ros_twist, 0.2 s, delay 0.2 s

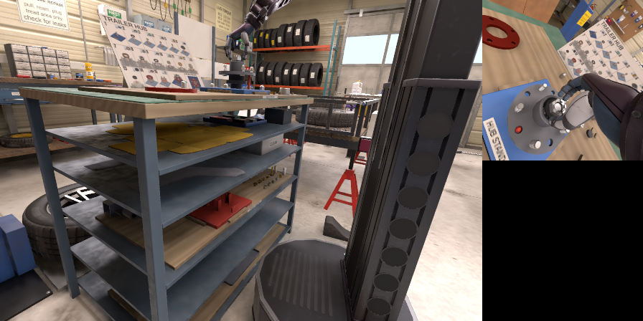R 439 -169 1003, -1 -1 -100, 97 24 -1, 40, tips 12 12 105, 20 65 105, 5 65 105, -8 34 53, -18 34 48. Base. Camera 131 707 891, 28 -91 -30, -95 -31 5

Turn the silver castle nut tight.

twist: {linear: {x: 0.008, y: -0.001, z: 0.001}, angular: {x: -0.01, y: -0.01, z: 0.79}}
gripper: {position: 0.040}
thumb: {thumb_x: 0.000, thumb_y: 0.000, thumb_z: 0.000}
index: {index_x: 0.000, index_y: 0.000, index_z: 0.000}
middle: {middle_x: 0.000, middle_y: 0.000, middle_z: 0.000}
ring: {ring_x: 0.000, ring_y: 0.000, ring_z: 0.000}
little: {little_x: 0.000, little_y: -0.001, little_z: 0.005}
cmd_vel: {linear: {x: 0.000, y: 0.000}, angular: {z: 0.00}}
